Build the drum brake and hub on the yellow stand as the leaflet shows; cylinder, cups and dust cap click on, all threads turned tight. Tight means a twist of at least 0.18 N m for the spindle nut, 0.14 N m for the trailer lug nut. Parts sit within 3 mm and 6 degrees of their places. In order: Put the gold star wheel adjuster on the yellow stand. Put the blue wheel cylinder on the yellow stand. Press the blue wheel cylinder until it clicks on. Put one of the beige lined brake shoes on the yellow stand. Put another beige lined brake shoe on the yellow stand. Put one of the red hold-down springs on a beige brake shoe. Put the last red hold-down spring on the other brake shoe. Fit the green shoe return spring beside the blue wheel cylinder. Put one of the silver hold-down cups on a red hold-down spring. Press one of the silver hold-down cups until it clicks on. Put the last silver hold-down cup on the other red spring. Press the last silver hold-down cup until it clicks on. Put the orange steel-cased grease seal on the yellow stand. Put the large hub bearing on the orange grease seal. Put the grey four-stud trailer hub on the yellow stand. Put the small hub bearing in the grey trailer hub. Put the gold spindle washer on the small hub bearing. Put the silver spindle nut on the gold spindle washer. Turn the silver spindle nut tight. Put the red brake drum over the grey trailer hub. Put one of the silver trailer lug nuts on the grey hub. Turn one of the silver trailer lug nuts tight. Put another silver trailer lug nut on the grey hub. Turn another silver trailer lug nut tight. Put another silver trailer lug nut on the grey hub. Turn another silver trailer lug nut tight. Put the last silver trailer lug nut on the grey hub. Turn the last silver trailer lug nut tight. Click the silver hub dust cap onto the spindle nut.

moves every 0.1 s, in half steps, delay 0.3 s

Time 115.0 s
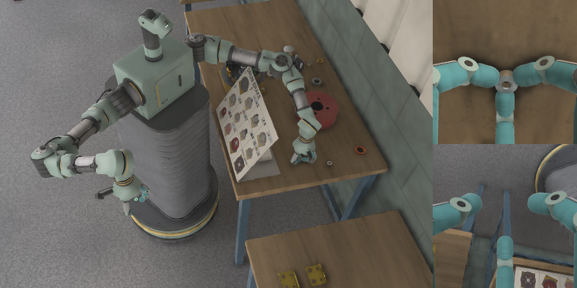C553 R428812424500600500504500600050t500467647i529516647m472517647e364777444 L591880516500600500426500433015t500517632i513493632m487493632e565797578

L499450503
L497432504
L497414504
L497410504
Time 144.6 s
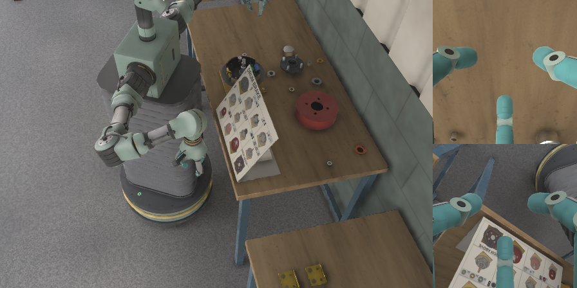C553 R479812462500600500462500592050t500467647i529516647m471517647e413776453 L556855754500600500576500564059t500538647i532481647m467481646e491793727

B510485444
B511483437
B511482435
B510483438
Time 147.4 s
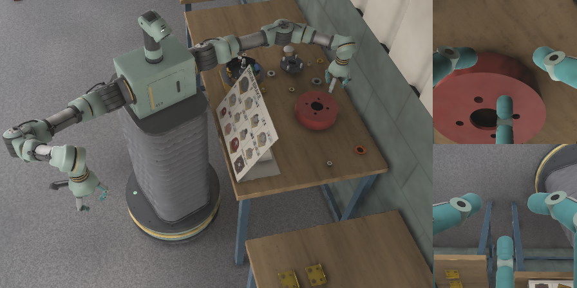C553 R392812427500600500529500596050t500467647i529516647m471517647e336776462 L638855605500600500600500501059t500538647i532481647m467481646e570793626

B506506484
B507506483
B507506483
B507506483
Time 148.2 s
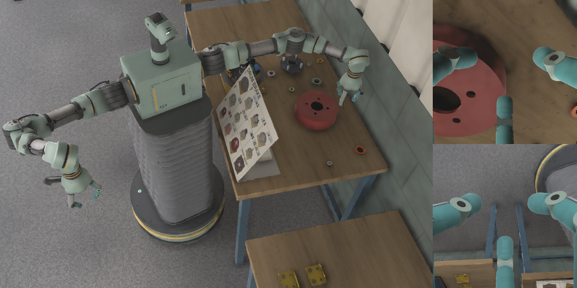C553 R386812430500600500539500592050t500467647i529516647m471517647e333776471 L648855582500600500600500491059t500538647i532481647m467481646e583793609

B507506484
B507505485
B506505485
B505505487
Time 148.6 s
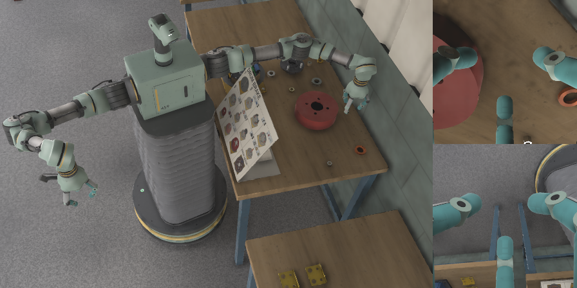C553 R383812431500600500543500590050t500467647i529516647m471517647e332776474 L651855571500600500599500487059t500538647i532481647m467481646e587793602

B505504488
B504503489
B504503491
B503503493
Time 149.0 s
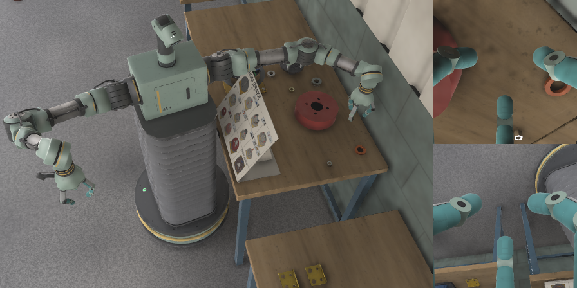C553 R380812433500600500547500588050t500467647i529516647m471517647e332776478 L655855561500600500598500482059t500538647i532481647m467481646e592793594

B503502494
B502502495
hold
hold
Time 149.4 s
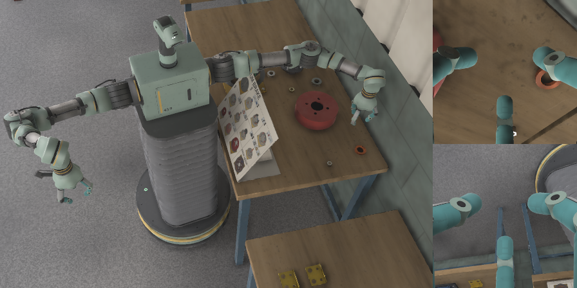C553 R379812434500600500549500587050t500467647i529516647m471517647e331776480 L656855555500600500598500480059t500538647i532481647m467481646e594793589

hold
hold
hold
L497496501500500500500
hold
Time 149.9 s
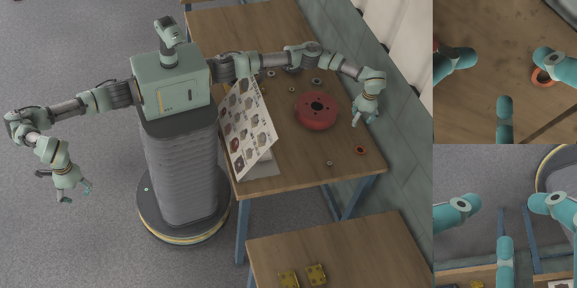C553 R378812434500600500550500587050t500467647i529516647m471517647e331776481 L657855553500600500598500479059t500538647i532481647m467481646e595793588

hold
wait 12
L500502471500492500500
L503508442500482500500
L507514408500474500500
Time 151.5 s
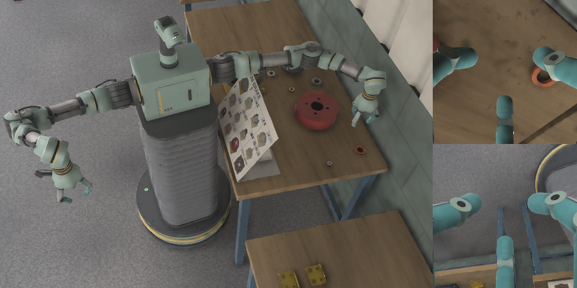C553 R378812434500600500550500587050t500467647i529516647m471517647e331776481 L656855553500600500598500479059t500538647i532481647m467481646e595793588

L507518394500468500500
L506516398500470500500
L504514416498476499500
L502508448498484499500
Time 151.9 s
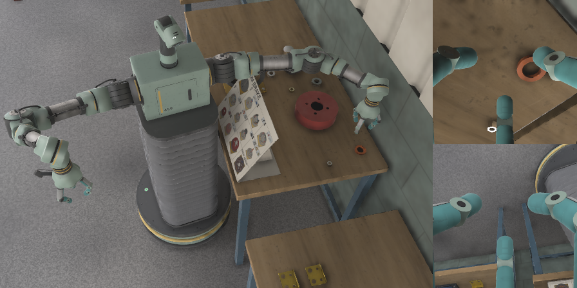C553 R378812434500600500550500587050t500467647i529516647m471517647e331776481 L658857540500600500600500492059t500538647i532481647m467481646e597791574

hold
hold
hold
hold
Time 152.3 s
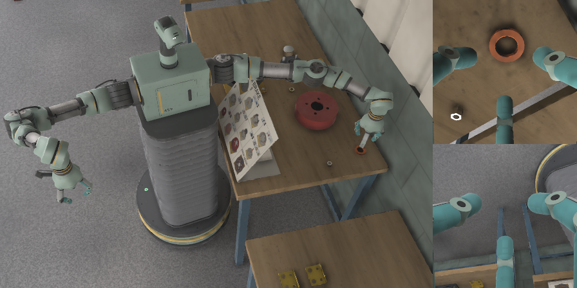C553 R378812434500600500550500587050t500467647i529516647m471517647e331776481 L659859528500600500600500504059t500538647i532481647m467481646e596793561

hold
L499518502
L499542502
L499564502
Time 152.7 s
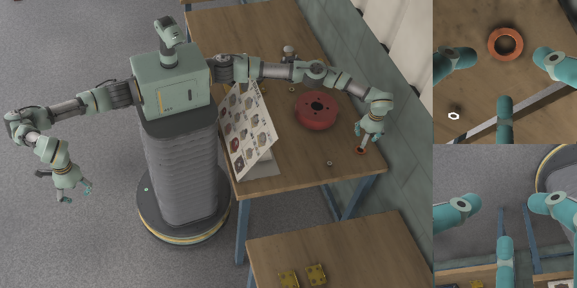C553 R378812434500600500550500587050t500467647i529516647m471517647e331776481 L659859528500600500600500504059t500538647i532481647m467481646e596793561

L499574502
L499568502
L498554503
L496532502
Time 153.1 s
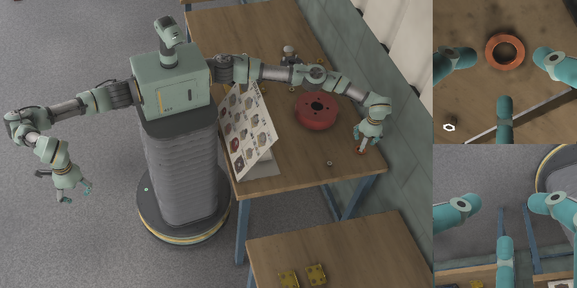C553 R378812434500600500550500587050t500467647i529516647m471517647e331776481 L659869528500600500600500504059t500538647i532481647m467481646e596799558

hold
hold
hold
hold
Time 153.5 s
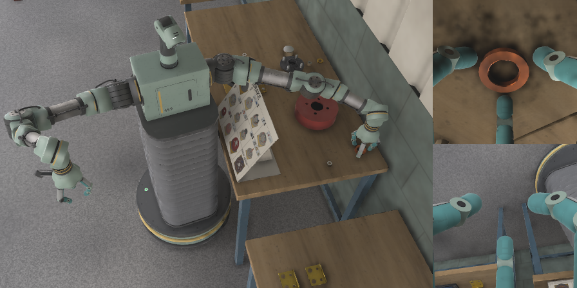C553 R378812434500600500550500587050t500467647i529516647m471517647e331776481 L659876528500600500600500504059t500538647i532481646m467481646e595804555

Lt500495499i497502500m504502500
Li496502500
Lt500495500
Lt500496500i496502500m504502500
Lt500496500i496502500m504502500
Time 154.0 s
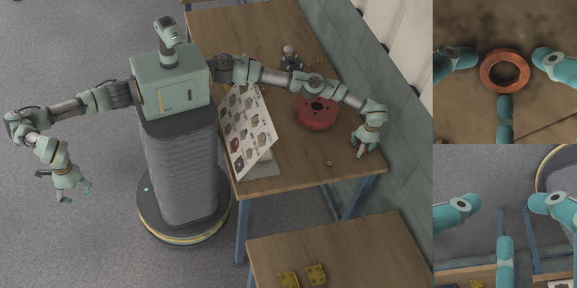C553 R378812434500600500550500587050t500467647i529516647m471517647e331776481 L659876528500600500600500504056t500535646i531482646m468482646e595804555

Lt500496500m504502500
Lt500496500i496502500m504502500
Lt500501500m504502500
Lt500499500i498501500m502501500
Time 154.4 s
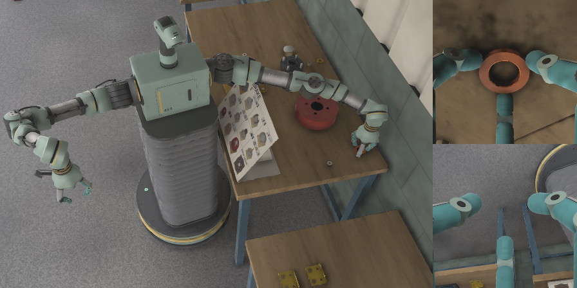C553 R378812434500600500550500587050t500467647i529516647m471517647e331776481 L659876528500600500600500504047t500530646i528484646m472484646e595804555

Lt500497499i497502499m503502499
L499498502i497501499
L499492502
L499480502
L497464501i497502499
L496448502
L495432504
L496420502
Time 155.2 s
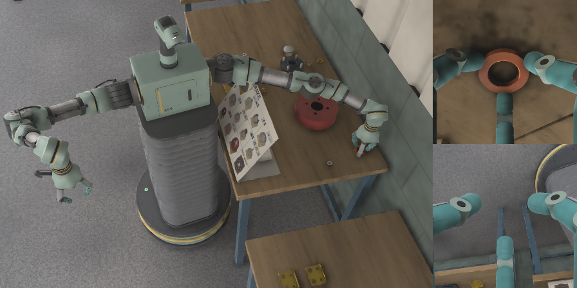C553 R378812434500600500550500587050t500467647i529516647m471517647e331776481 L659876528500600500600500504044t500529646i527484646m473485646e595803555

L496422502
L496432502
L496454502
L496476502
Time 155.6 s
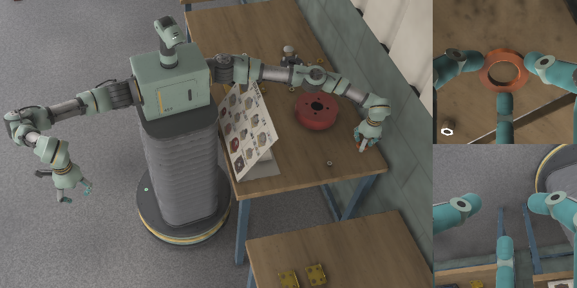C553 R378812434500600500550500587050t500467647i529516647m471517647e331776481 L659866528500600500600500504044t500529646i527485646m473485646e596797559

hold
hold
hold
B498500500
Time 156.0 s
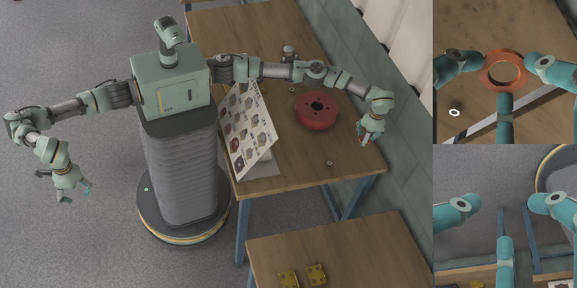C553 R378812434500600500550500587050t500467647i529516647m471517647e331776481 L659857528500600500600500504044t500529646i527485646m473485646e596792560

B493501499
B485502498
B476502497
B468503496
B460504495
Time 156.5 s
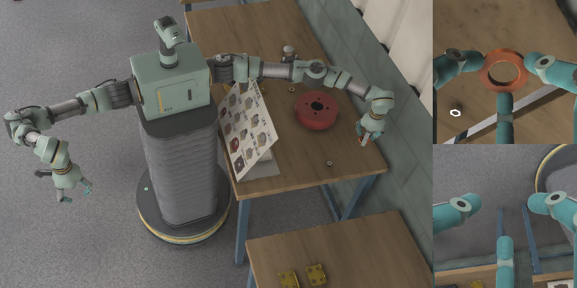C553 R378813436500600500550500587050t500467647i529516647m471517647e330776484 L658857530500600500600500504044t500529646i527485646m473485646e596792563

B454504494
B448505494
B443506493
B438506492
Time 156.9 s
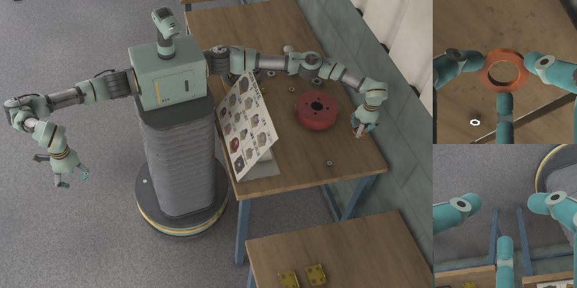C553 R372812451500600500551500586050t500467647i529516647m471517647e326777497 L654857542500600500600500503044t500529646i527485646m473485646e593792573

B434506492
B431507492
B430507491
B429507491
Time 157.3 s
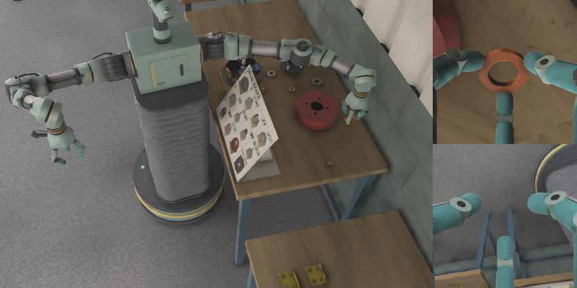C553 R364812477500600500553500585050t500467647i529516647m471517647e319776523 L648857561500600500600500500044t500529646i527485646m473485646e587792593

B429507491
B430507491
B432507491
B435507492
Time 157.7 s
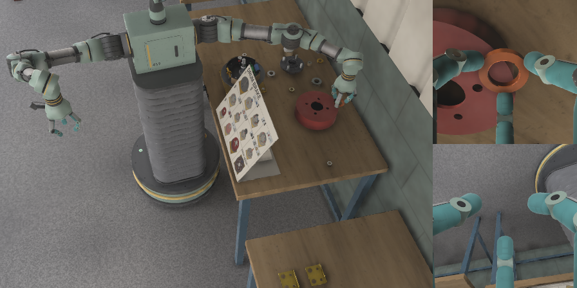C553 R353812514500600500555500583050t500467647i529516647m471517647e309776564 L639857589500600500600500498044t500529646i527485646m473485646e578792625

B439506493
B444505493
B449505493
B455505494
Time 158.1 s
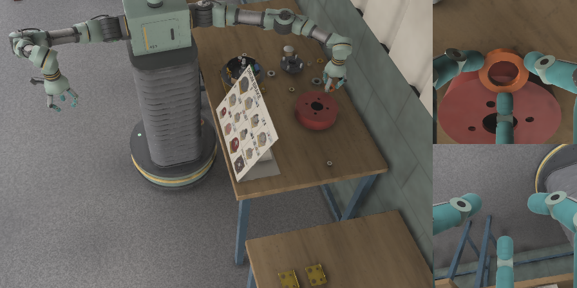C553 R345812540500600500557500582050t500467647i529516647m471517647e303776587 L633857610500600500600500495044t500529646i527485646m473485646e574792644

B462504496
B470503497
Li498502499 B478502497
B486501498
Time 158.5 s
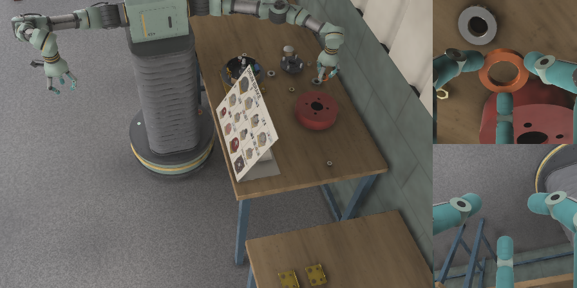C553 R339812565500600500559500581050t500467647i529516647m471517647e298776616 L628857629500600500600500493044t500529646i527485646m473485646e569792666

B494500499
hold
hold
hold
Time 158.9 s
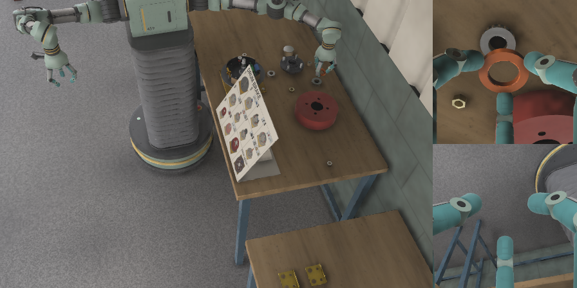C553 R338812572500600500559500581050t500467647i529516647m471517647e296776623 L627857634500600500600500493044t500529646i527485646m473485646e568792672

hold
hold
hold
hold
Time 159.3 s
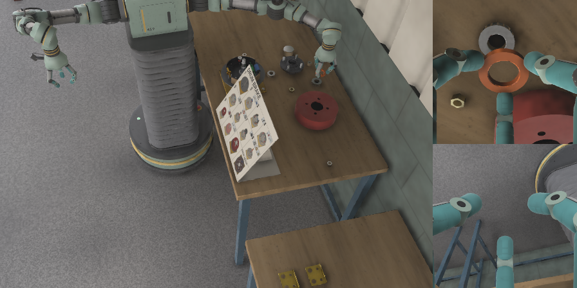C553 R338812571500600500559500581050t500467647i529516647m471517647e296776624 L627857633500600500600500493044t500529646i527485646m473485646e568792672

hold
hold
hold
hold
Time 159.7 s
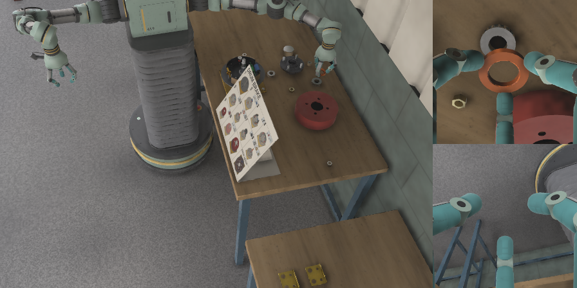C553 R337812572500600500559500581050t500467647i529516647m471517647e296776624 L627857634500600500600500493044t500529646i527485646m473485646e568792673

L474490498500508500500
L447482493500514500500
L417474486500522500500
L396468484500528500500
L382466479500534500500
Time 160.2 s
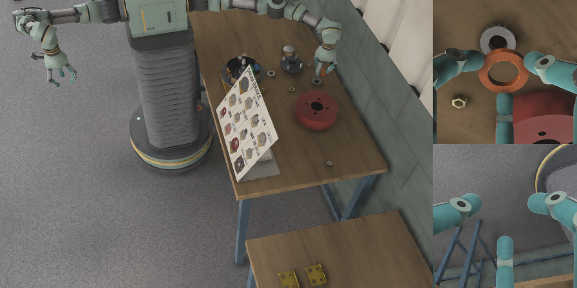C553 R338812572500600500559500581050t500467647i529516647m471517647e296776624 L626857634500600500600500492044t500529646i527485646m473485646e569792674

L374464477500536500500
L373464476499538502500
L373462476499538502500
L374462477499538502500
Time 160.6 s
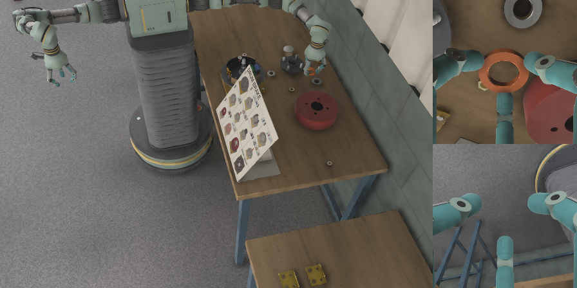C553 R337812572500600500559500581050t500467647i529516647m471517647e296776624 L611853631500600500597500477044t500529646i527485646m473485646e570789689

L374464477500536500500
L373464479500536500500
L373464479499536502500
L374464486501538503500
